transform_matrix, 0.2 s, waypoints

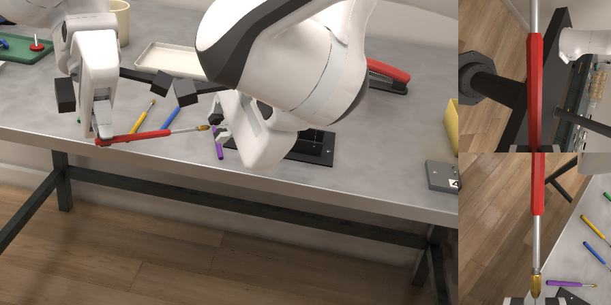R 565 -72 131, 12 50 -86, 69 58 44, 16. L 471 58 135, -64 -51 -58, -45 -36 82, 8. Camera -57 -245 516, 81 20 -56, 29 -95 8
right matrix: -0.716 0.688 0.121 0.565 0.642 0.580 0.502 -0.072 0.275 0.437 -0.856 0.131; gripper: 0.016
left matrix: 0.628 -0.449 -0.636 0.471 -0.779 -0.365 -0.511 0.058 -0.003 0.816 -0.578 0.135; gripper: 0.008

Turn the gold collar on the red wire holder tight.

right matrix: -0.772 0.609 0.182 0.551 0.549 0.494 0.675 -0.055 0.321 0.621 -0.715 0.130
left matrix: 0.628 -0.449 -0.636 0.472 -0.779 -0.365 -0.510 0.058 -0.003 0.816 -0.578 0.136; gripper: 0.000
